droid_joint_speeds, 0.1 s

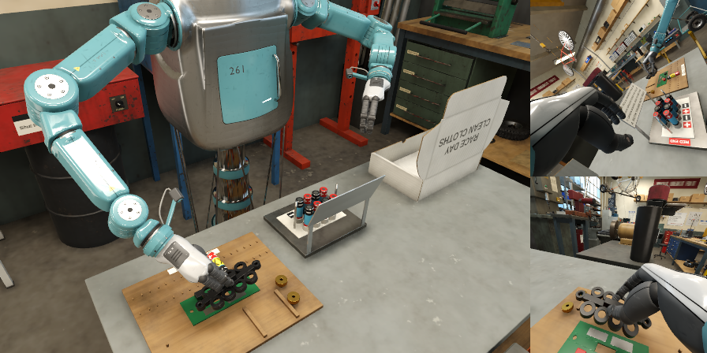R joints 64 67 -97 79 0 13 121, 527 -356 959, 17 60 -78, 99 -10 14, 2, tips 16 34 124, 17 57 125, 6 45 64. L joints 36 68 -47 128 70 -33 -1, 415 164 1084, 23 -31 -92, -56 73 -39, 30, tips 15 -24 124, 24 -69 125, 6 -69 125. Torso joints 424. Base. Camera 994 -622 1557, -66 51 -55, 61 79 0

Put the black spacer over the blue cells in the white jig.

[-0.63, 0.15, 0.69, 1.12, 0.24, -0.87, -0.36, 1.00, 0.000, 0.020, -0.010, 0.000, -0.010, -0.011, 0.000, 0.000, 0.000, 0.00, 0.00, 0.00, -0.01, 0.02, 0.01, -0.01, 0.69, 0.000, 0.000, 0.000, 0.000, 0.000, 0.000, 0.000, 0.000, 0.000, 0.000, 0.000, 0.000, 0.00]
